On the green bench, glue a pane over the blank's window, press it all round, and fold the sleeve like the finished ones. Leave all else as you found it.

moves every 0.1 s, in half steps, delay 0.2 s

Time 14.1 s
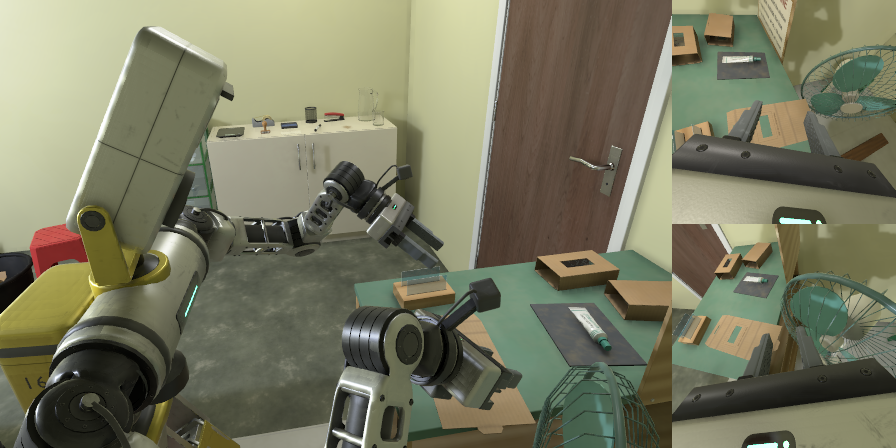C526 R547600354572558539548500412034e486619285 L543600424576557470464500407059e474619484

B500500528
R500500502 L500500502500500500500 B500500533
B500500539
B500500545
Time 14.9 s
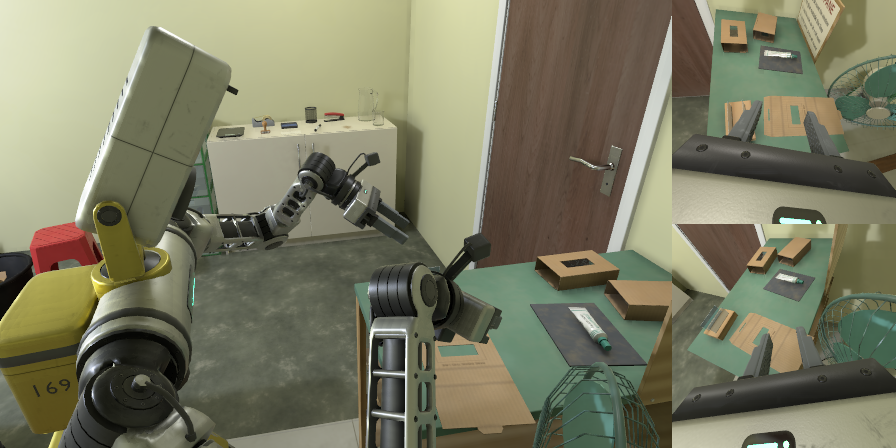C526 R550600383562558554565500424034e503619301 L531600450581557487484500401059e453619493

B500500567
L500500502 B500500571
B500500575
B500500578
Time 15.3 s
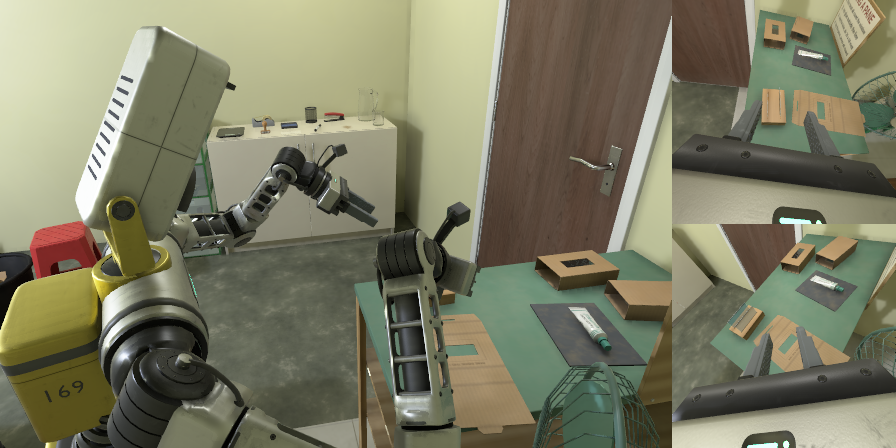C526 R547600409550558564579500438034e517619319 L515600471582557503503500400059e431619499

B500500580
B500500582
B500500583
L498500500 B500500585
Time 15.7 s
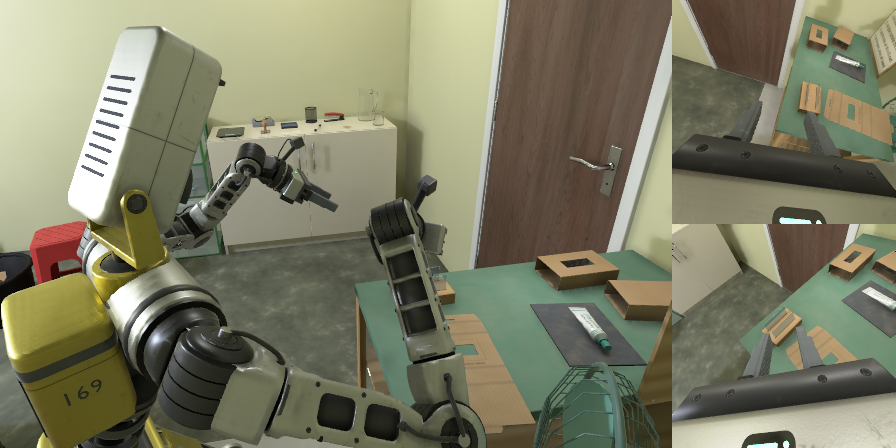C526 R536600439534558574591500458034e528619345 L491600492579557522527500404059e403619499

B500500586
B500500586
B500500586
B500500585
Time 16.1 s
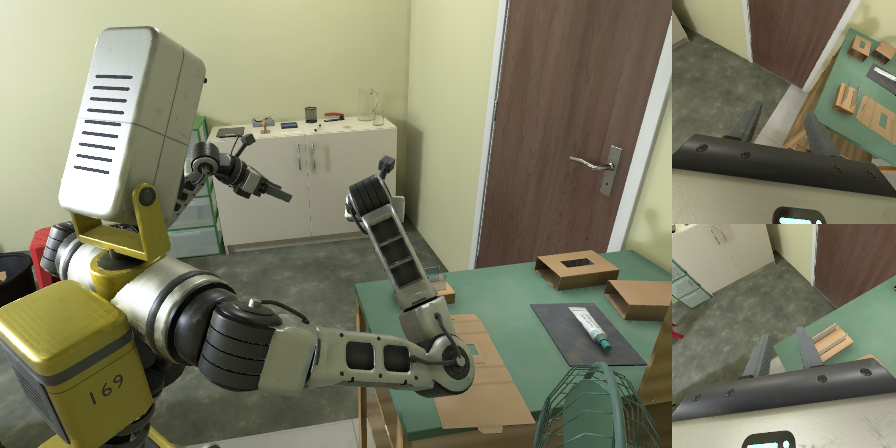C526 R514600472511558581599500486034e534619382 L455600509569557544553500415059e366619490

B500500584
B500500583
B500500582
B500500580
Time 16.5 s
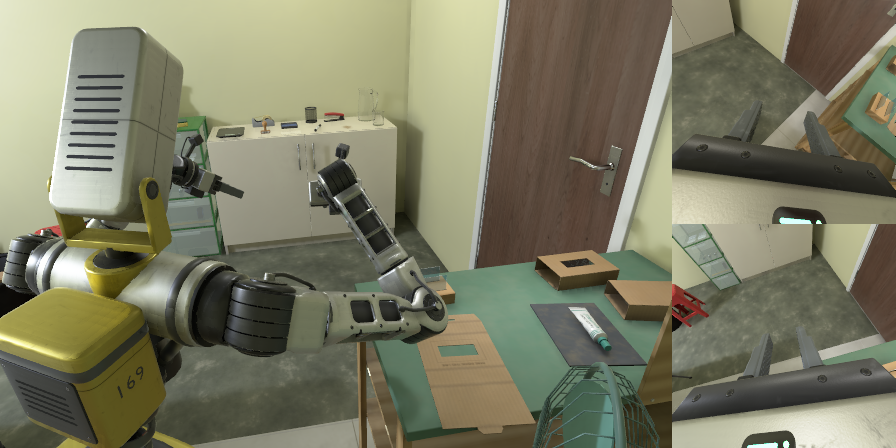C526 R492600492493558581600500509034e531619405 L426600515558557558571500429059e346619478

B500500577
L502500500 B500500574
B500500570
B500500566
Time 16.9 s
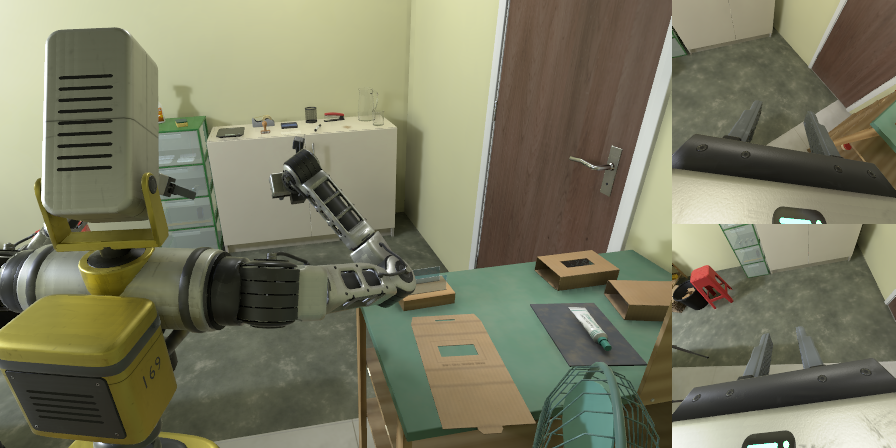C526 R463600507474558577595500532034e522619432 L394600514543557570585500448059e325619459

B500500563
B500500559
B500500554
B500500548
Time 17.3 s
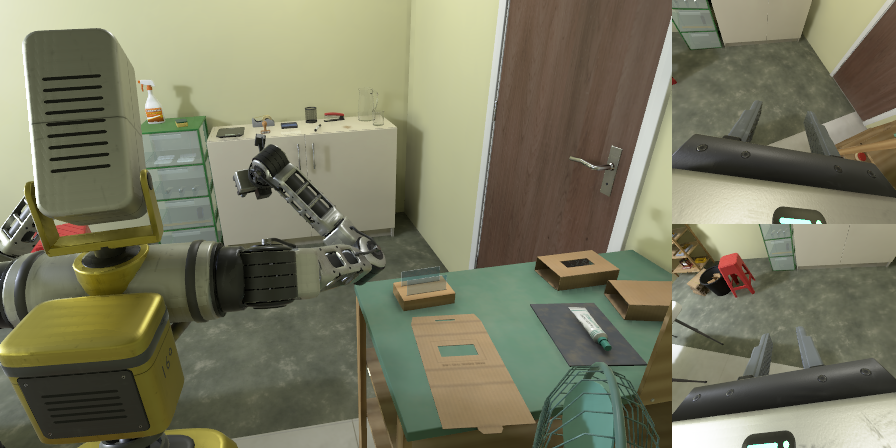C526 R437600514459558571587500550034e509619453 L368600507528557577594500466059e311619439

L502500500 B500500543
R502500500 B500500538
B500500532
B500500527
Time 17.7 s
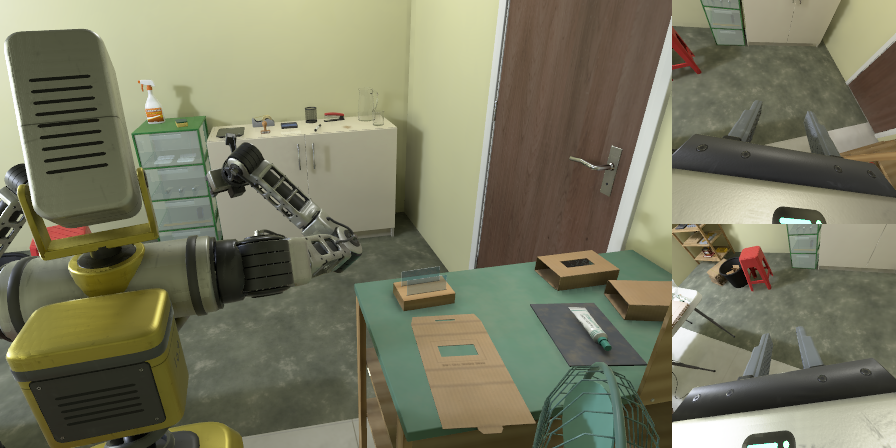C526 R418600516450558564579500562034e497619466 L351600500517557580598500479059e303619423

B500500521
B500500515
R502500500 L502500500 B500500508
hold
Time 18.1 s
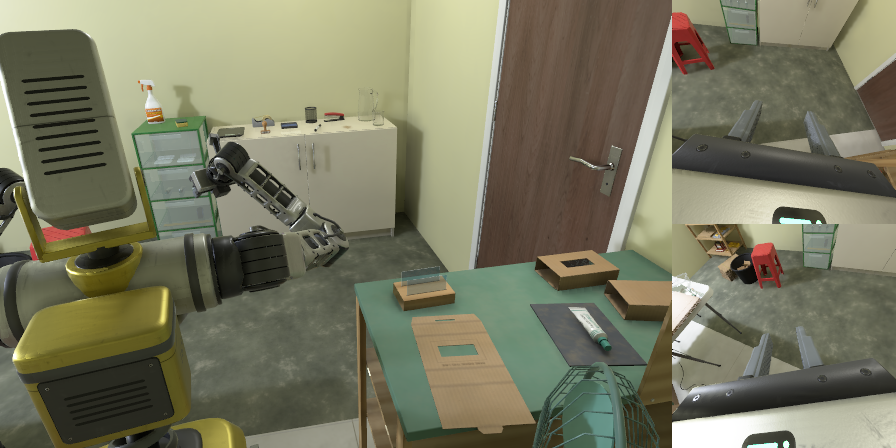C526 R408600516445558560574500567034e490619473 L342600494511557581599500487059e300619414

B501500500
B503500499
R500500500 B505500499
B507500498
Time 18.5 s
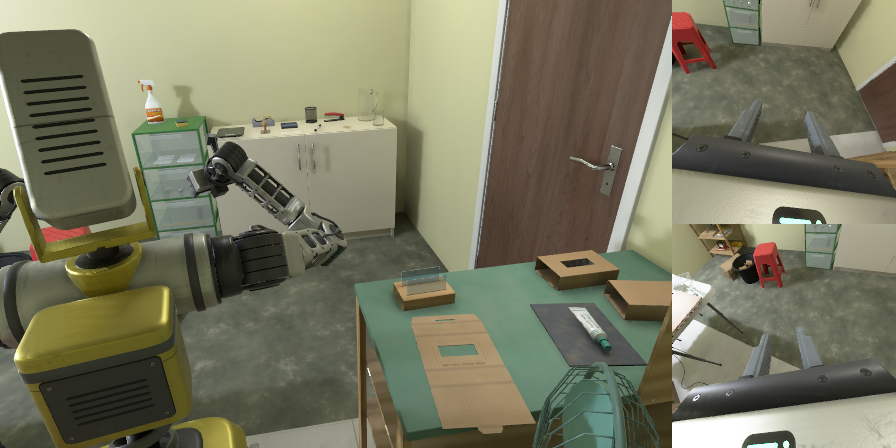C526 R407600516444557560573500568034e489619474 L341600494510557581599500488059e300619412

B509500498
B510500497
B510500497
B510500497
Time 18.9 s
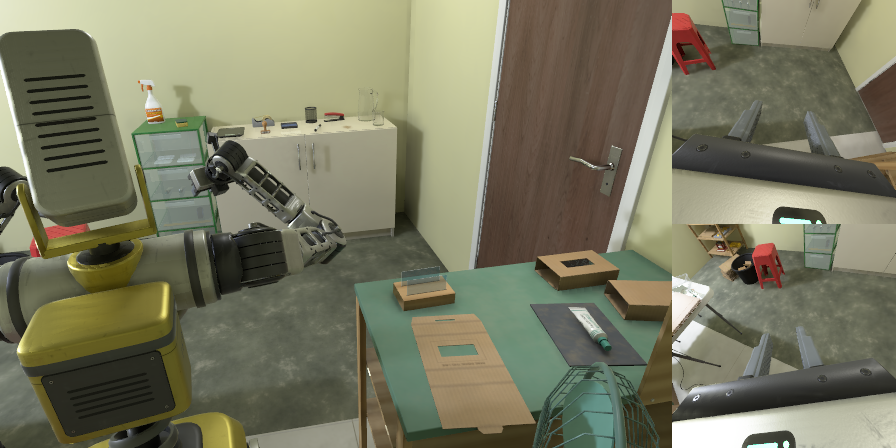C526 R407600519445558560574500568034e488619476 L341600498510557581599500487059e299619416

B509500498
B508500498
L500500500 B508500498
B507500498
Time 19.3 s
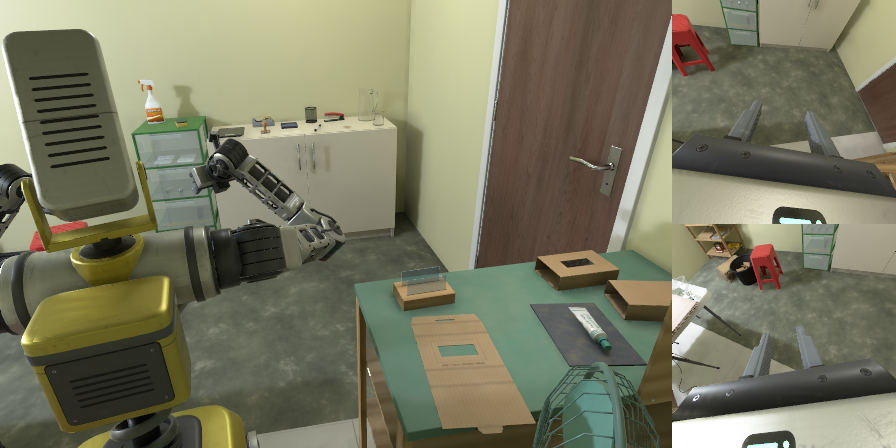C526 R407600523445558561574500567034e488619480 L340600503511557581599500486059e298619422

B504500499
B502500499
hold
hold
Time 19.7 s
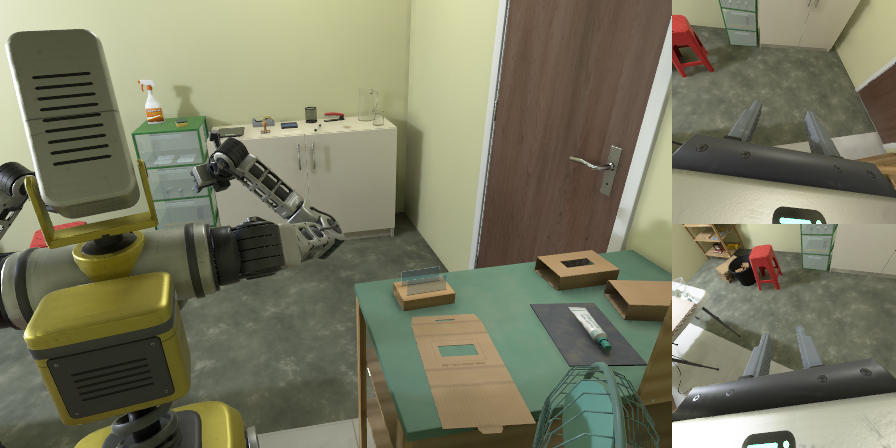C526 R407600525445558561575500567034e487619482 L340600505512557581599500486059e297619424

hold
B501500500
B502500500
B502500499
B502500499
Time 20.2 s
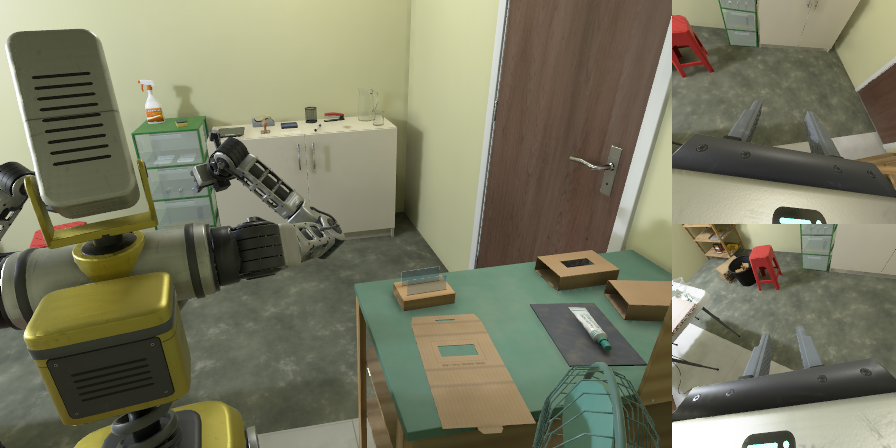C526 R407600525445557561575500567034e488619482 L340600505512557581599500486059e297619424

B503500499
B503500500
B503500499
B503500499
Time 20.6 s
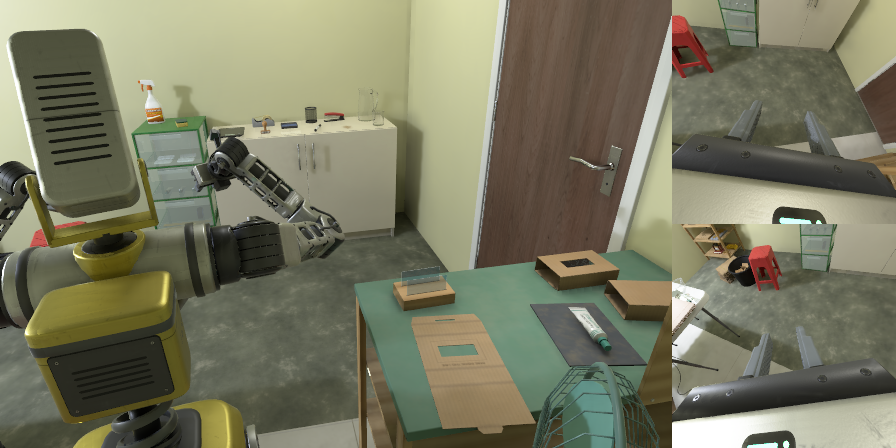C526 R407600526446557561575500566034e487619483 L340600506512557581599500486059e297619426

B504500499
B504500499
B504500499
B504500499
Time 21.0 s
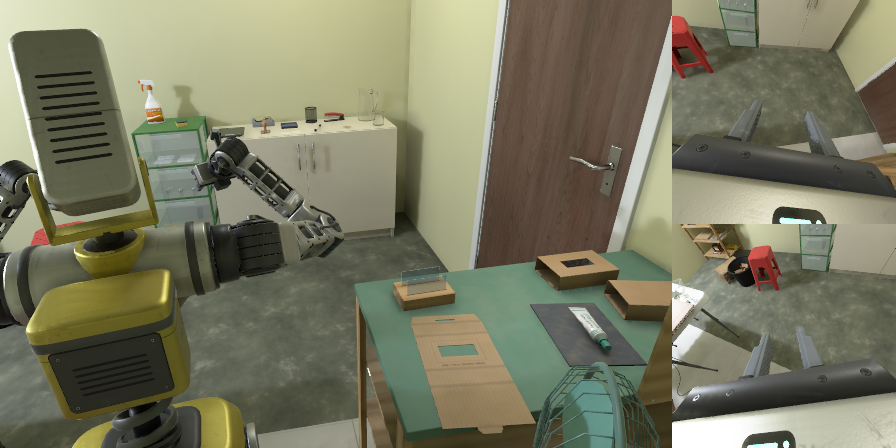C526 R407600528446558561575500566034e487619484 L340600508512557581599500485059e297619427

B505500499
B505500498
B505500498
B505500499
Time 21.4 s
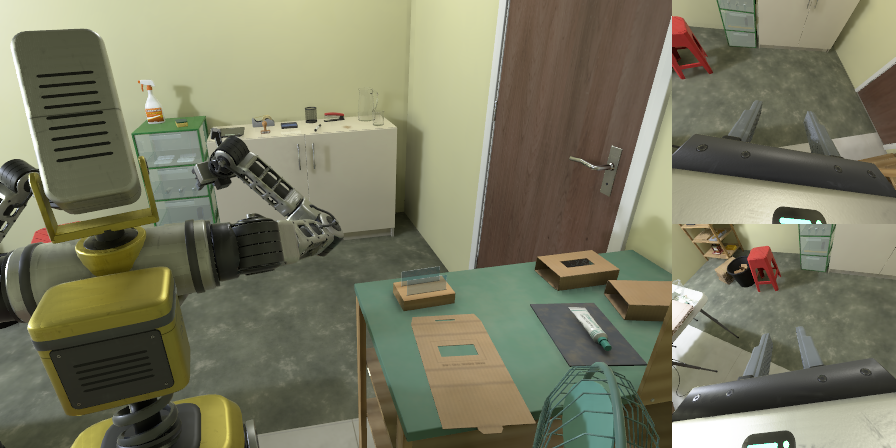C526 R407600530446558561575500566034e487619486 L340600510512557581599500485059e296619430

B506500499
R500500500 B506500498
B505500498
B505500499
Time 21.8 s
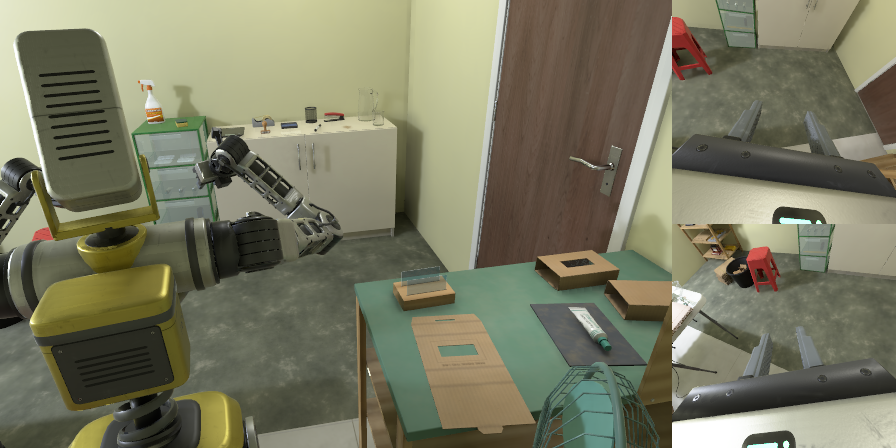C526 R407600532446558562575500566034e487619487 L340600512513557581599500485059e296619432

B505500499
B506500498
B506500498
B500500500
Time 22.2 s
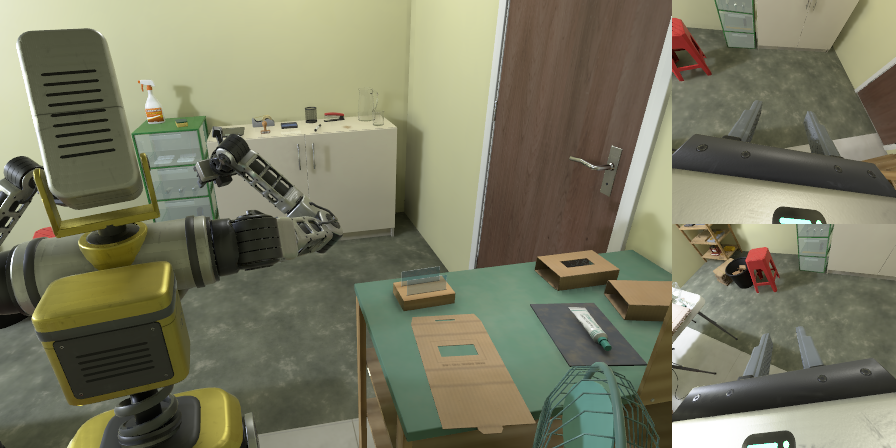C526 R407600534446558562576500565034e487619490 L340600515513557581599500484059e295619436

hold
hold
hold
hold
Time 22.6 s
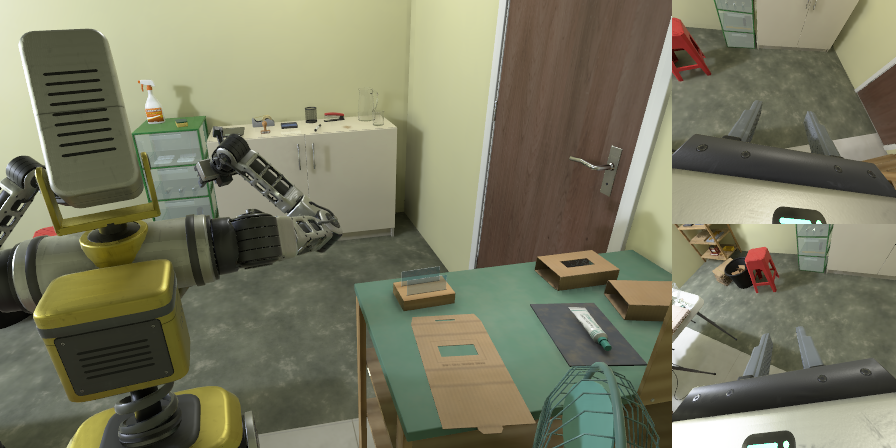C526 R407600535447558562576500565034e487619490 L340600516513557581599500484059e295619436

hold
hold
hold
hold
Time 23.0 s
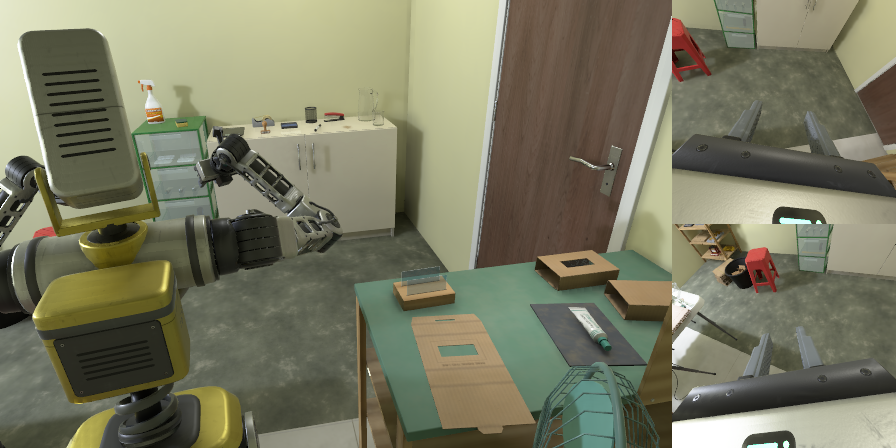C526 R407600535447558562576500565034e487619490 L340600516513557581599500484059e295619436

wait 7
B499500500
B497500501
B495500502
B495500502
B500500500
B502500495
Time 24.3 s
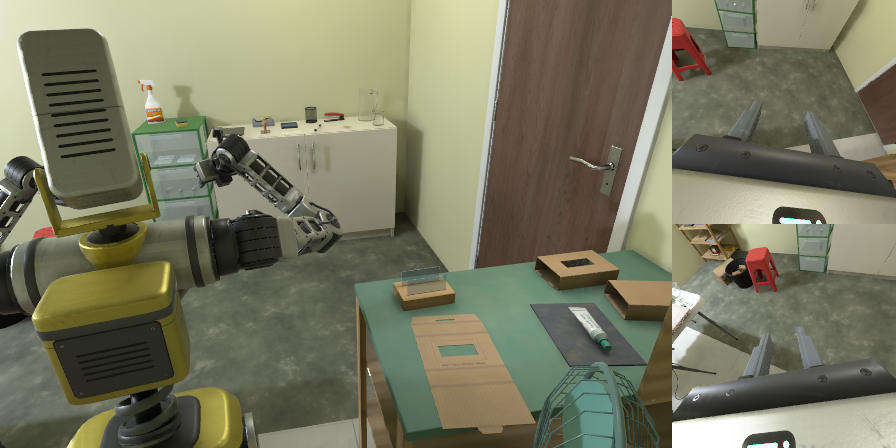C526 R407600534446558562576500565034e487619489 L340600514513557581599500484059e295619434

B502500483
B500500468
R504498499 B500500453
L503500503 B500500441
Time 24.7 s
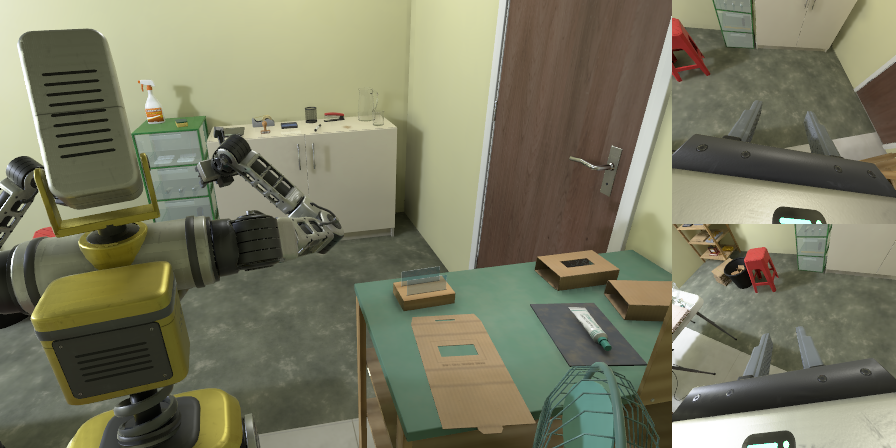C526 R409600534448558563577500564034e488619487 L342600516514558581598500482059e296619436

B500500433
B500500429
B500500430
B500500435
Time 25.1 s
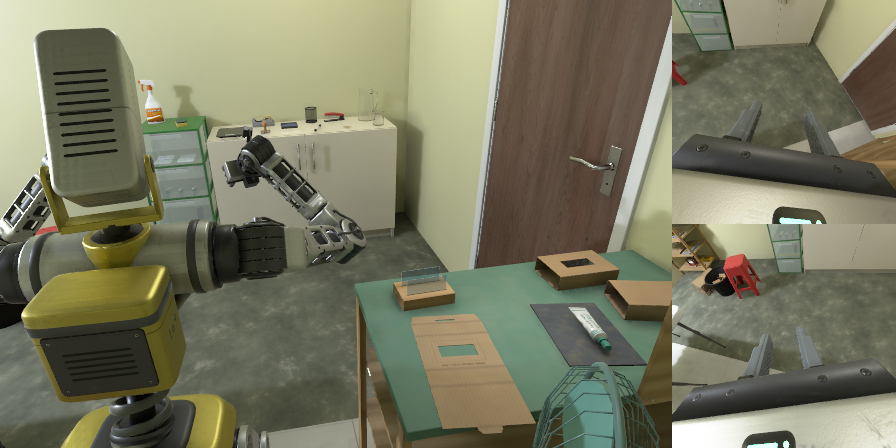C526 R432600532459558571586500550034e502619473 L363600526528558577594500466059e304619455

B500500443
B500500455
B500500470
L498500500 B500500486
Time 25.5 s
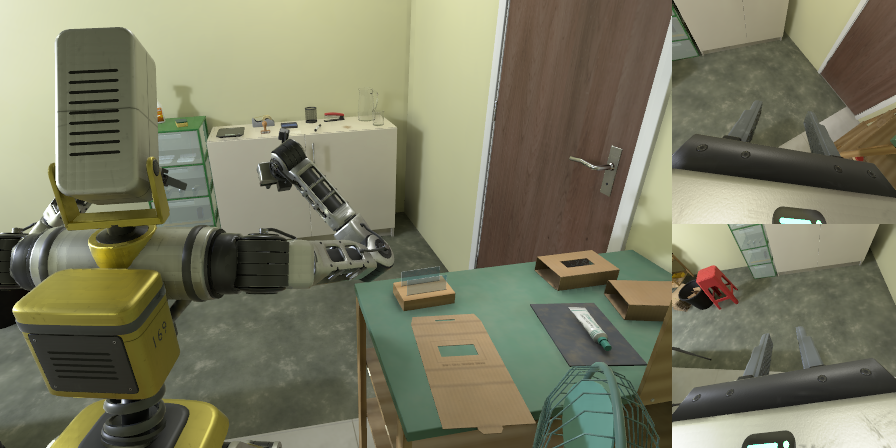C526 R458600525473557577595500533034e515619453 L388600532542558570586500449059e317619474

R496500501 L496500499 B504500498
B512500502
B522500503
B532500503
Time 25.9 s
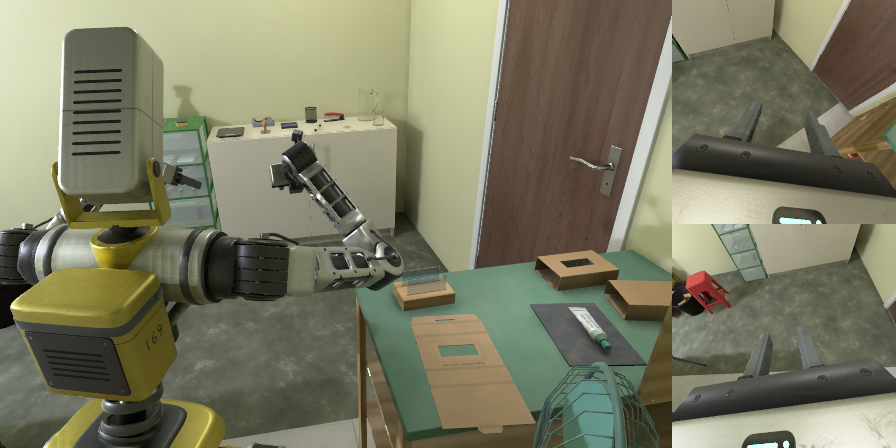C526 R464599522477557579596500527034e518619450 L396599534546557568583500444059e322619481

R501502502 B541500504
B549500504
B556500505
B561500506
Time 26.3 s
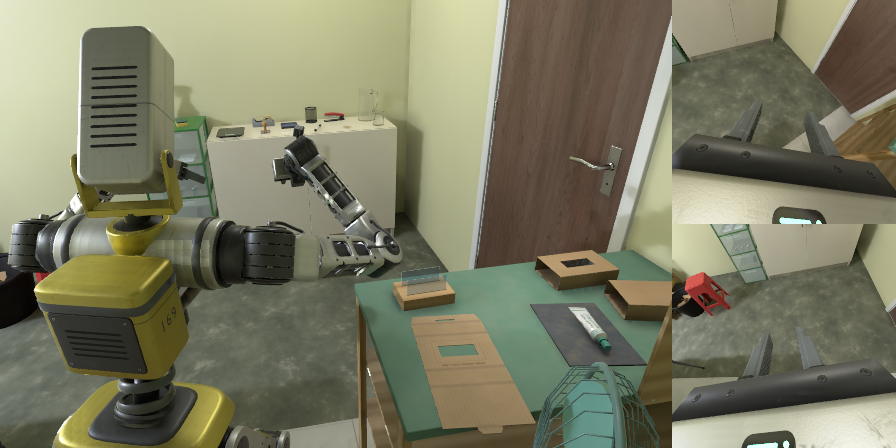C526 R465599535477557579596500528034e519619462 L396600546545557568583500445059e323619491

B565501506
B567501506
B568501507
B568500507
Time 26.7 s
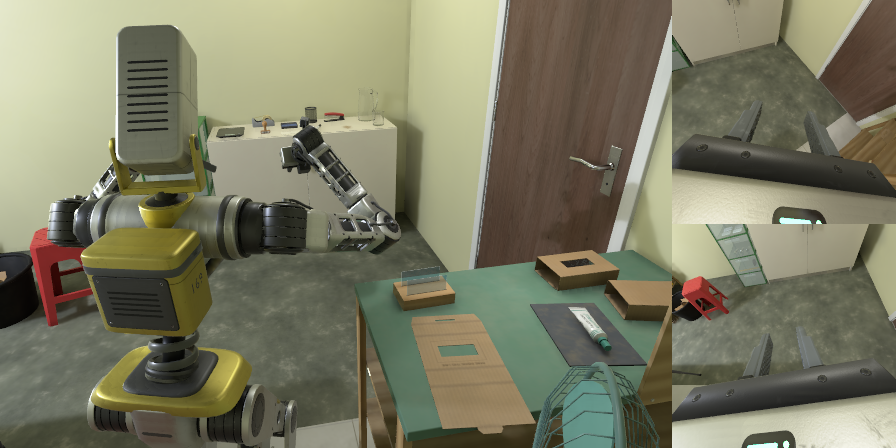C526 R467600565475558578595500530034e523619497 L398600575544557569584500446059e326619522

B567500506
B563500506
B558500506
B552500505
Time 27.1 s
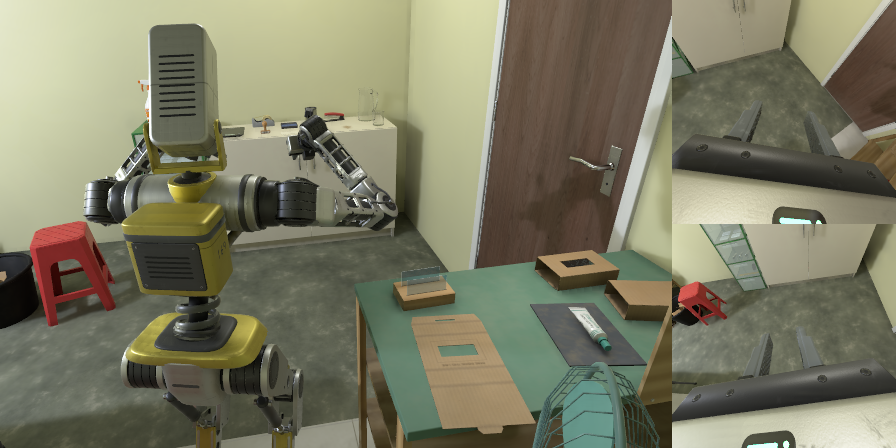C526 R468600592474558578595500531034e525619520 L399600600543558570585500448059e327619543

B544501504
B536501503
B527500503
B517500502
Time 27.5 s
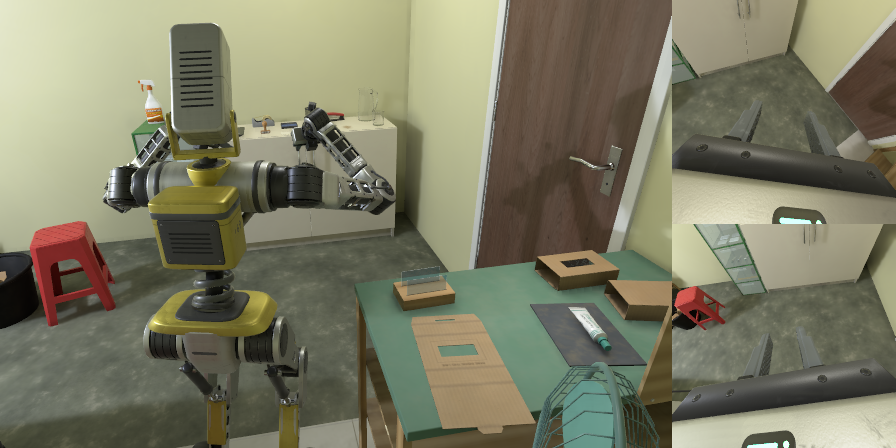C526 R469600616473558577594500533034e526619545 L399600623542558570586500449059e329619564

B507500501
B503500497
B506500490
B513500483
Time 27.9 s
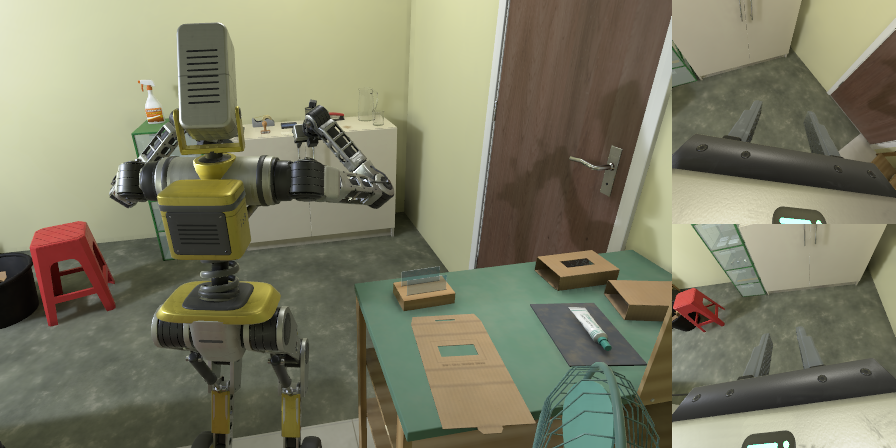C526 R469600624472558577594500534034e527619554 L399600631541558571586500449059e329619572

B519499475
B524499468
L502500500 B529499461
R502500500 B534499455
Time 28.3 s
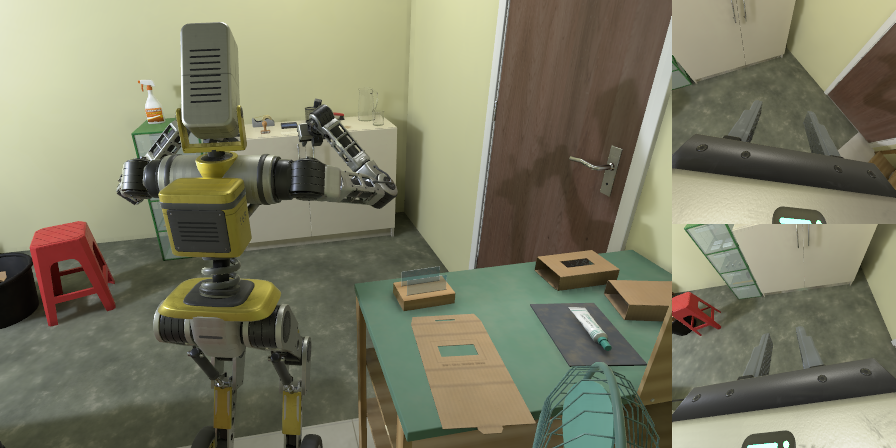C526 R475600626476558578596500529034e530619553 L406600636545557569584500446059e333619581

B539498449
L504500501 B543498443
R502502500 B546497437
B550497432
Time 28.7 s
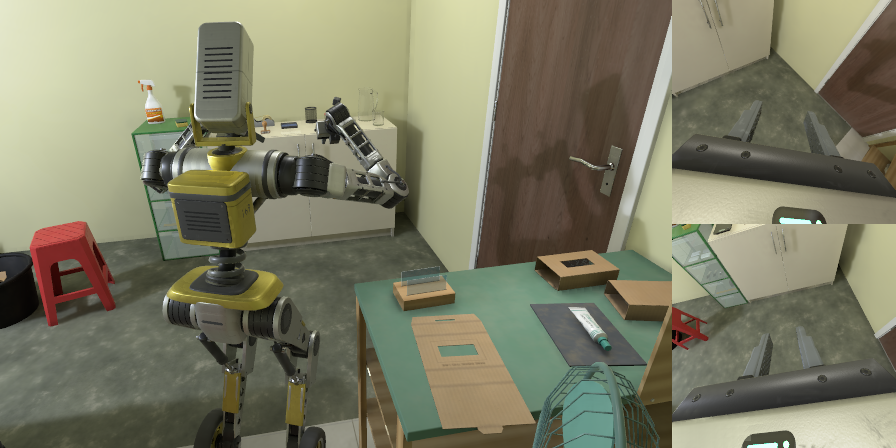C526 R497600633488557581599500514034e542619552 L430600653555557561575500433059e353619614

R502500499 B553497428
B556496425
B558495422
L502500499 B559495419
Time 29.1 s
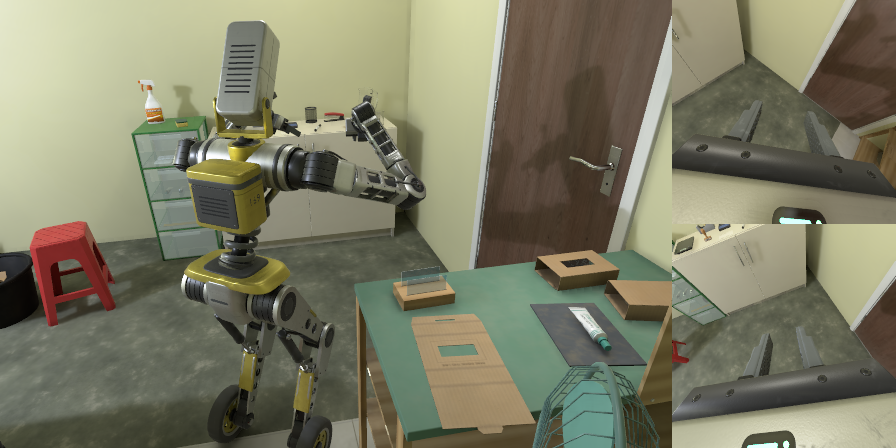C526 R524600636503557582600500496034e551619548 L462600668565557550561500421059e375619640

B561496417
B562496416
B562495415
B562495416
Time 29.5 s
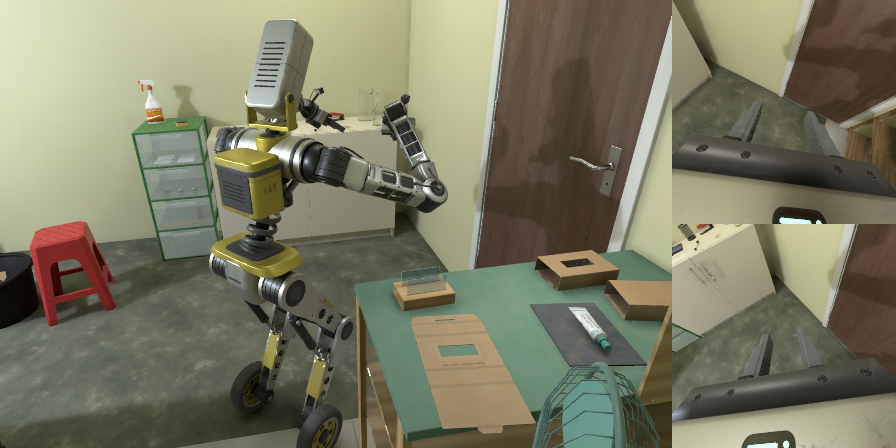C526 R560600632523557579596500472034e565619541 L507600678575558533541500409059e416619672

B561495417
B560495418
B559495420
B557496423
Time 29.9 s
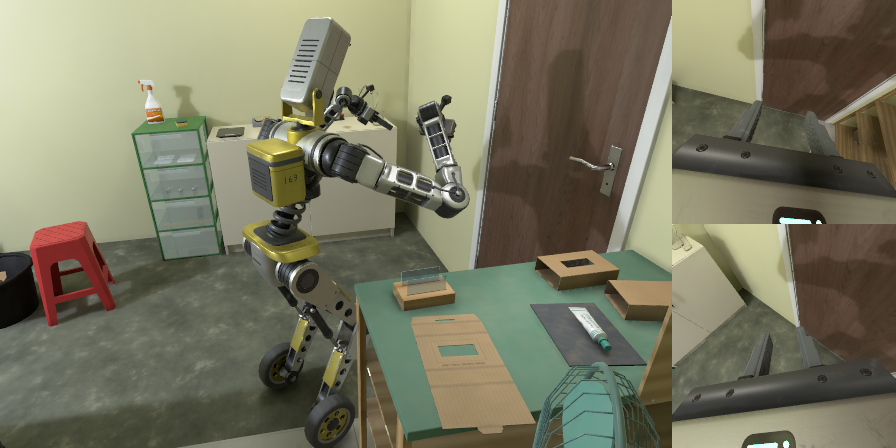C526 R595600619542558570586500449034e578619529 L556600677581558513516500401059e466619694

B554497427
B551497431
B548497435
B544497440
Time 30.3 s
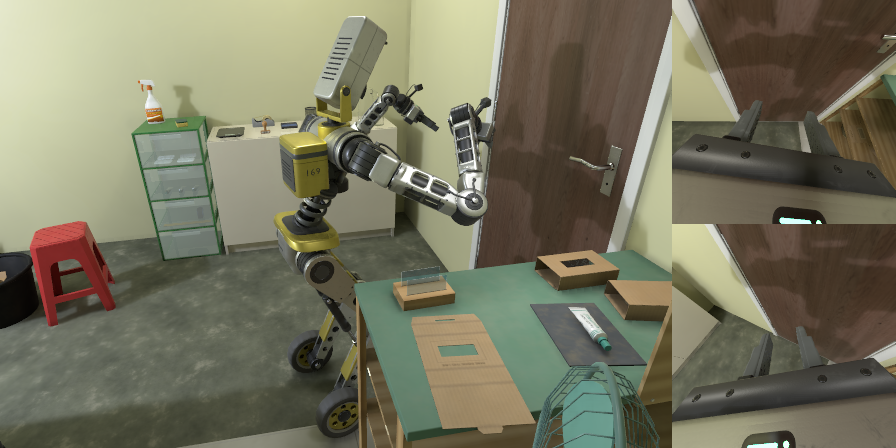C526 R627600597558558557570500429034e588619514 L604600663581558492490500400059e527619703

B539498446
L498500501 B535499453
R498500501 B530499459
R500500502 B526499465
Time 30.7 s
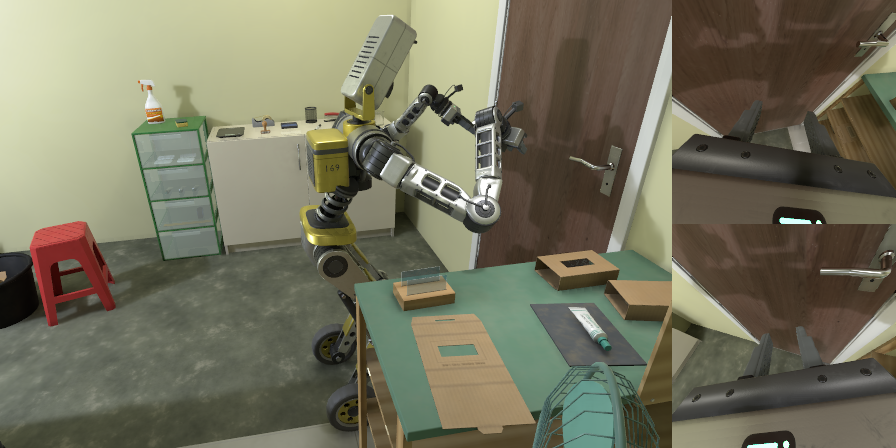C526 R643600580566558548558500419034e590619505 L631600649579558480475500403059e555619701

L498498500 B520499472
B515500480
R500498502 L498498501 B509500487
R499498504 L497498503 B504500494
